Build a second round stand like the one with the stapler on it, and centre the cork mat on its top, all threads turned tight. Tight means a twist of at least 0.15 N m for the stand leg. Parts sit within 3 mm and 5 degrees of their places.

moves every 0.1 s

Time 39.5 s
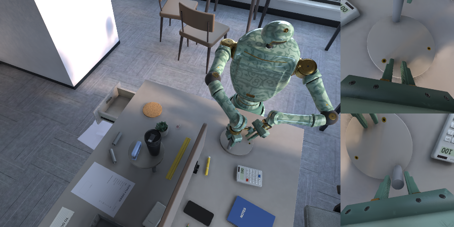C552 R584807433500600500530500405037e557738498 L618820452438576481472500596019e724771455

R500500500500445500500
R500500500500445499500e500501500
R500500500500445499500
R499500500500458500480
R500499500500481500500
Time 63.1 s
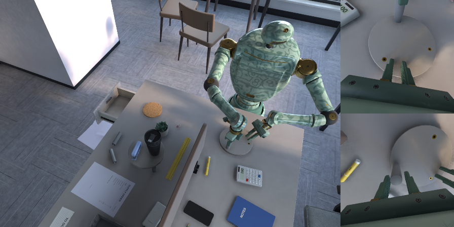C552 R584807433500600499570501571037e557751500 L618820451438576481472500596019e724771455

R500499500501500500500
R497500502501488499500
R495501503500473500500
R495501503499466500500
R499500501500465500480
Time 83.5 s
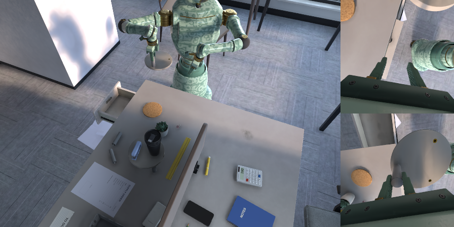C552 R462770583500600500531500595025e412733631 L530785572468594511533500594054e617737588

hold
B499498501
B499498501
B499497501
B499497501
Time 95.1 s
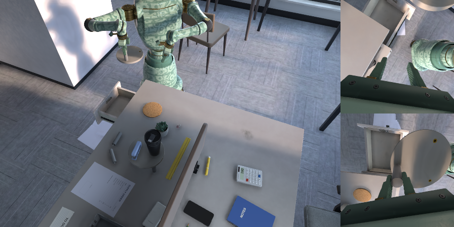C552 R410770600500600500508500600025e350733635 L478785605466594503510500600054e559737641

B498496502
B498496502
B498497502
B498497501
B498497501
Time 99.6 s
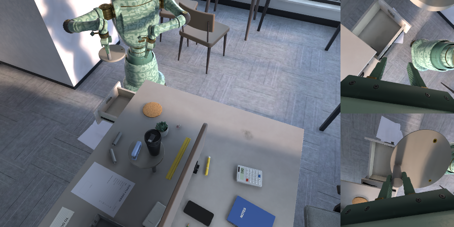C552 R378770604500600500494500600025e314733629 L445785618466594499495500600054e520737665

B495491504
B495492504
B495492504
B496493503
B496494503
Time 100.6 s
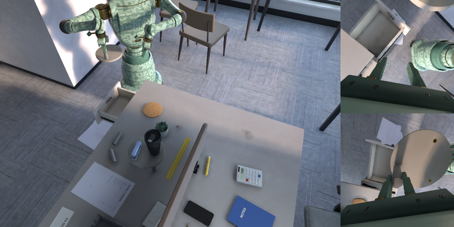C552 R373770604500600500492500600025e308733628 L439785620466594498493500600054e513737669

hold
hold
B499500500
hold
hold
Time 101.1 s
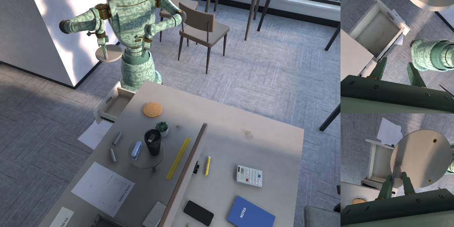C552 R373770604500600500491500600025e307733628 L439785620466594498493500600054e513737669

B500499501
B500498501
B499498501
B499498501
B499498501
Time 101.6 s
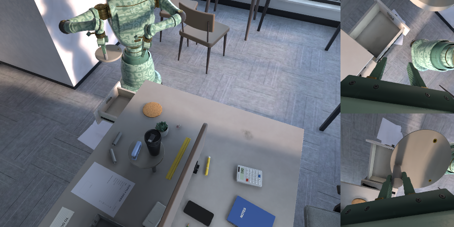C552 R372770604500600500491500600025e307733628 L438785620466594498493500600054e512737669

B498497501
B498497501
B498497501
B498497501
B498497502
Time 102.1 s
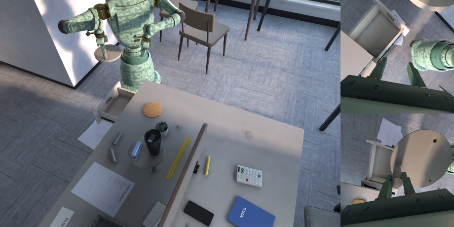C552 R371770604500600500491500600025e305733628 L437785621466594498492500600054e511737670

B498496502
B498496502
B498496502
B498496502
B497496502
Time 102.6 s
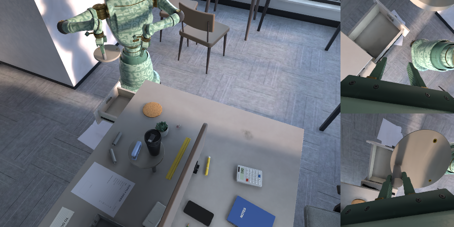C552 R369770604500600500490500599025e304733627 L435785621466594497491500600054e509737671

B497496502
B498495502
B498495502
B497495502
B497496502
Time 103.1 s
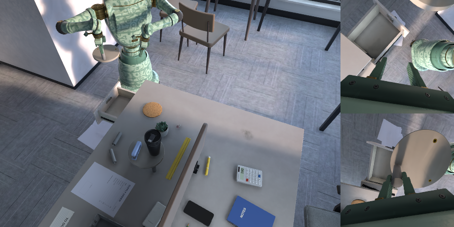C552 R367770604500600500489500599025e302733627 L433785621466594497491500600054e506737672

B497496502
B497495502
B498495502
B498495502
B497496502
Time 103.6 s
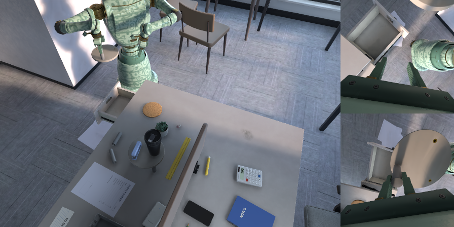C552 R365770604500600500488500599025e300733626 L431785622466594497490500599054e504737673

B497496502
B498496502
B498495502
B497496502
B497496502
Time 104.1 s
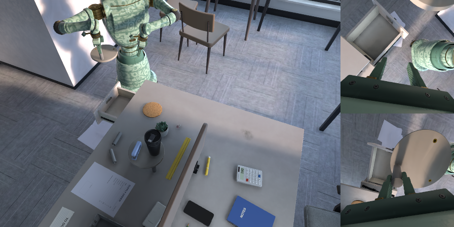C552 R364770604500600500488500599025e298733626 L429785622466594497489500599054e502737674

B498496502
B499497501
B498497501
B498497501
B498497502
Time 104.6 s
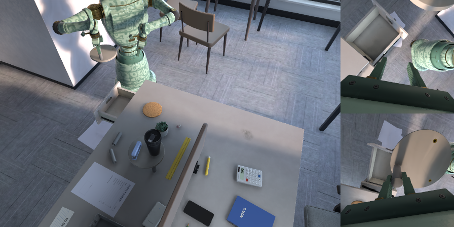C552 R362770604500600500487500599025e296733625 L428785623466594496489500599054e500737675

hold
B499498501
B499498501
B499498501
hold
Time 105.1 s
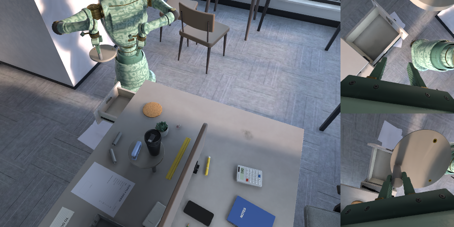C552 R362770604500600500487500599025e296733625 L427785623466594496488500599054e499737675

B499499500
hold
hold
B499497501
B495491504
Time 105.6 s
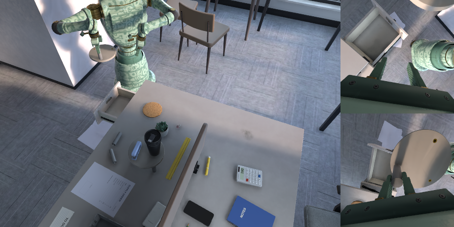C552 R361770604500600500487500599025e295733625 L427785623466594496488500599054e498737676

B490483508
B486475512
B483468515
B480464516
B479462517
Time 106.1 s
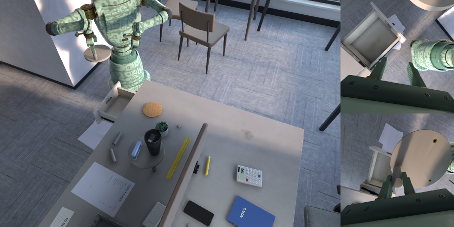C552 R351770604500600500482500598025e284733621 L415785626466594495484500599054e484737681

B479462517
B480464517
B482469515
B486476511
B490483507
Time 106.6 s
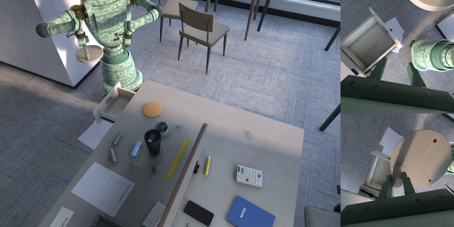C552 R338770603500600500477500597025e270733616 L402785628467594493478500598054e467737688

B495491504
hold
hold
hold
hold
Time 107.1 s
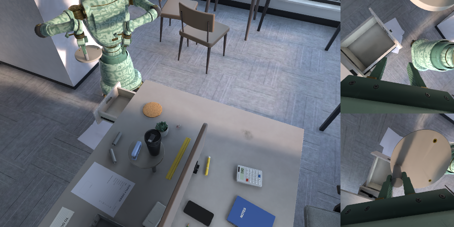C552 R336770602500600500476500597025e268733615 L399785628467594492477500597054e464737688

hold
hold
B500498502
B498492505
B497483510
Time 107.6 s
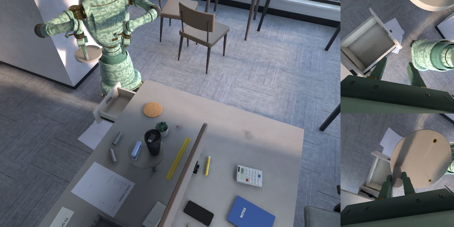C552 R336770602500600500475500597025e268733614 L399785628467594492477500597054e463737689

B495474516
B494467521
B493461525
B493456527
B492453529
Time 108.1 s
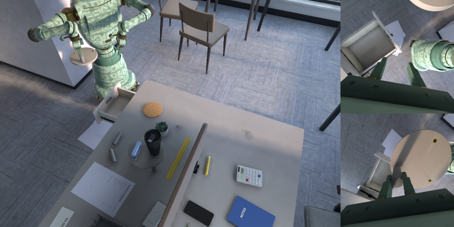C552 R329770593500600500467500594025e260733600 L390785625467594489469500595054e449737690

B492452530
R500498501 B492452531
B492454529
B492457527
B493462524
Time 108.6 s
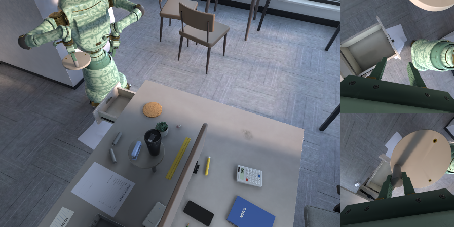C552 R322770581500600500457500590025e252733580 L378785619469594486458500591054e430737691

B495469519
B496476515
B497484510
hold
B500499501
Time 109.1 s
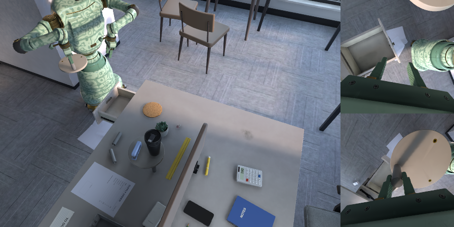C552 R318770575500600500452500588025e250733571 L373785616470594485454500589054e422737690

B500499500
B499498501
B499497502
B499495503
B499494504
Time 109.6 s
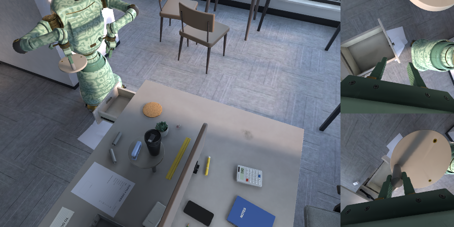C552 R318770575500600500452500588025e249733570 L373785616470594484453500588054e421737690

B499494504
B499493504
B499492505
B498492505
B498491505
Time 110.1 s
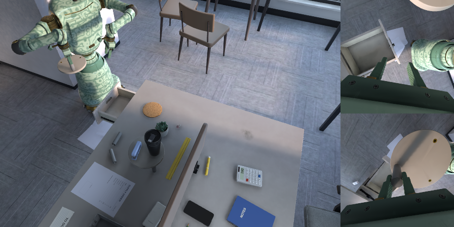C552 R318770572500600500450500587025e248733567 L371785615470594484452500588054e418737690

B498491506
B498490507
B498490506
B498490506
B498490506
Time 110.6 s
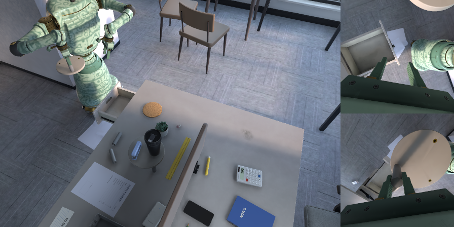C552 R316770570500600500448500586025e247733563 L369785613470594483450500586054e414737690

B498489507
B498489507
B498490507
B498490506
B499491506
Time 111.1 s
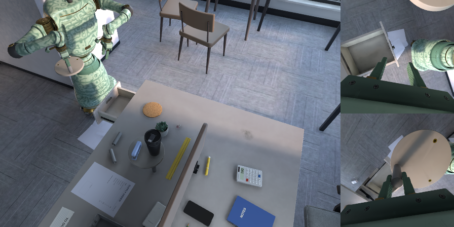C552 R315770567500600500446500584025e246733558 L366785612471594482448500585054e409737689

B499491505
B498492505
B498492505
B499493505
B499494504
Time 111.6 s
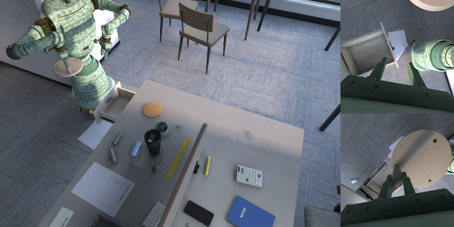C552 R314770565500600500445500583025e246733554 L365785610471594482446500584054e406737689

B499495503
B499495503
B499496502
B499497501
hold
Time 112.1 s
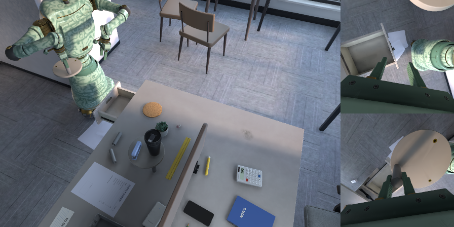C552 R314770563500600500444500583025e245733552 L364785610471594481445500584054e404737688

hold
B500500501
hold
B500499501
hold
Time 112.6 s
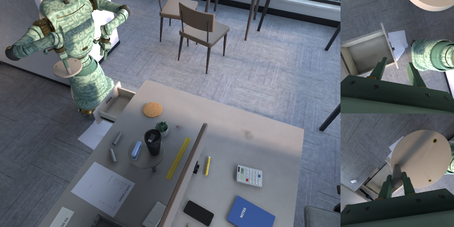C552 R314770563500600500444500583025e245733552 L364785610471594481445500583054e404737688

B500498501
hold
B499498502
B499497502
B500497502
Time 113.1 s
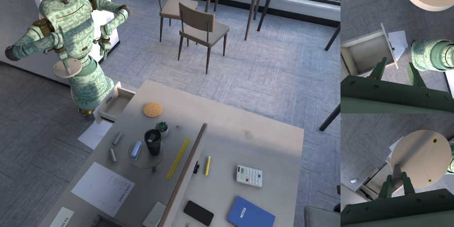C552 R314770563500600500443500582025e245733551 L363785609471594481444500583054e403737688

B500497502
B499496502
B499496502
B499496502
B499496503
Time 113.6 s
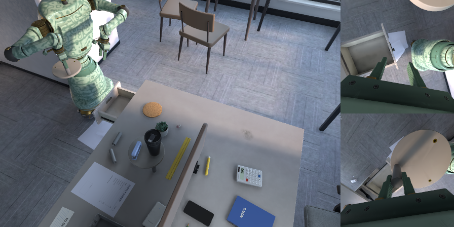C552 R313770561500600500443500582025e245733549 L362785609472594481444500583054e402737688

B499496503
B499495503
B499495503
B499495503
B499495503
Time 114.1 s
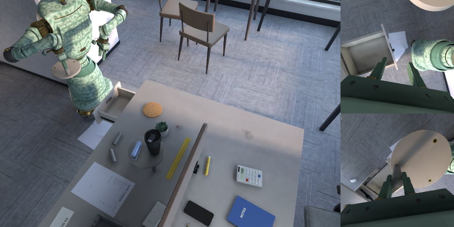C552 R313770560500600500442500581025e245733547 L361785608472594481443500582054e400737688

B499495503
B499495503
B499495503
B499494504
B499494504
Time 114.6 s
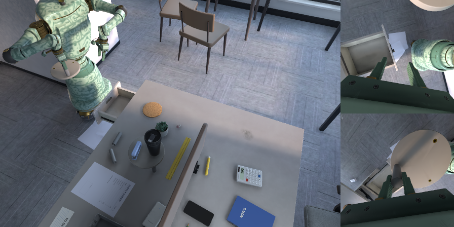C552 R312770559500600500441500580025e244733545 L360785607472594480442500581054e398737687

B499495503
B499495503
B499495503
B499495503
B499495503
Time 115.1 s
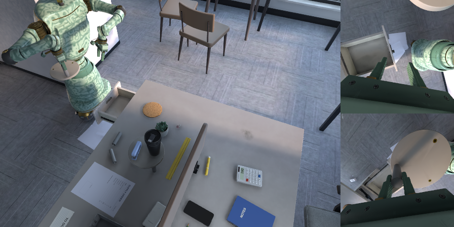C552 R312770557500600500440500580025e244733543 L359785606472594480441500581054e396737687

B499495503
B499495503
B499496503
B499496503
B500496503
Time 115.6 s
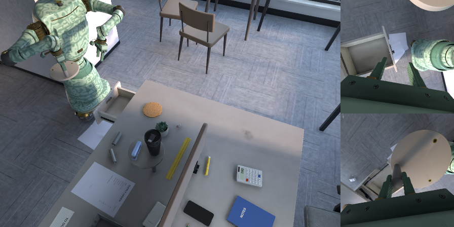C552 R311770556500600500439500579025e244733540 L358785605473594480440500580054e394737686

B500496502
B499496502
B499497502
B499497502
B500497502
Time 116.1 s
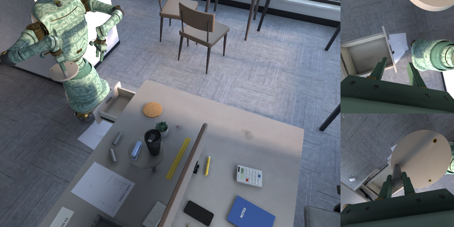C552 R311770555500600500438500579025e243733539 L357785605473594479439500579054e393737686

hold
B500498501
hold
hold
B499499501
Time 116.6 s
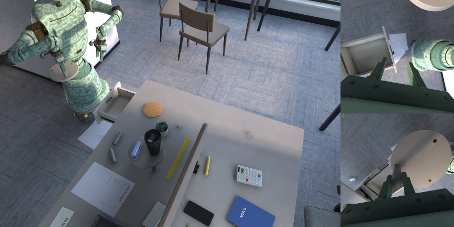C552 R311770554500600500438500578025e243733538 L357785604473594479439500579054e392737686

hold
B500499501
B499493504
B497481511
B494470519
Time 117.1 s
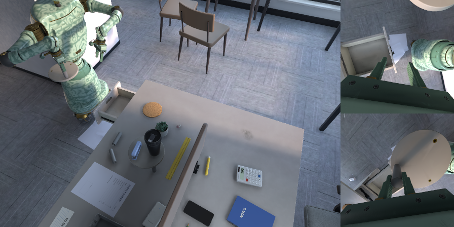C552 R311770553500600500436500577025e243733535 L356785603473594479438500578054e389737685

B493463523
B493460525
B494463523
B495470519
B496481512
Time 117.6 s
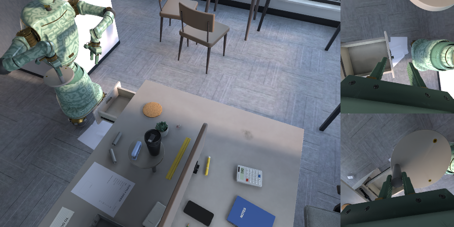C552 R308770541500600500430500572025e243733518 L349785595475594477431500573054e375737680

B498491505
B500491502
B500481503
B499469506
B498459507
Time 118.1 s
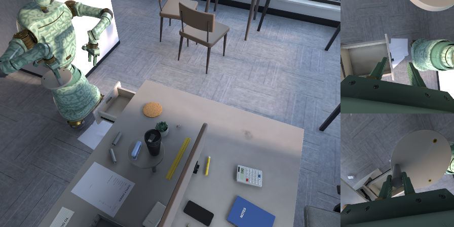C552 R306770534500600500429500570025e240733510 L346785589475594476430500571054e370737674

B498455507
B498457508
B499462507
B499470505
B499483503
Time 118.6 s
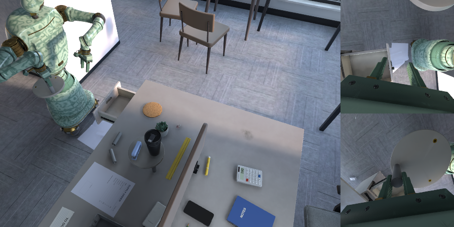C552 R298770516500600500427500568025e234733491 L337785572476594476428500570054e359737658

hold
hold
B500499500
B500497500
B500496500
